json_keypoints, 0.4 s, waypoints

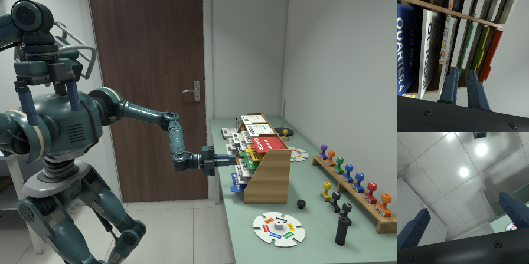R 356 -323 447, 0 0 -100, 0 100 0, 110. L 687 136 149, 95 30 1, -1 1 100, 15. Base. Camera 878 -765 594, -33 88 -33, 94 33 -4
{"right": {"points": [356.1, -322.7, 567.3, 356.2, -387.7, 447.3, 356.2, -257.7, 447.3]}, "left": {"points": [572.1, 99.9, 147.3, 686.5, 135.7, 166.1, 686.9, 135.5, 131.0]}, "base": [0.0, 0.0, 0.000]}

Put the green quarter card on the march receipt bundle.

{"right": {"points": [356.3, -322.7, 567.3, 356.3, -387.7, 447.3, 356.3, -257.7, 447.3]}, "left": {"points": [622.1, 114.8, 147.7, 736.5, 150.4, 166.5, 737.0, 150.2, 131.5]}, "base": [-0.2, 0.1, 0.000]}
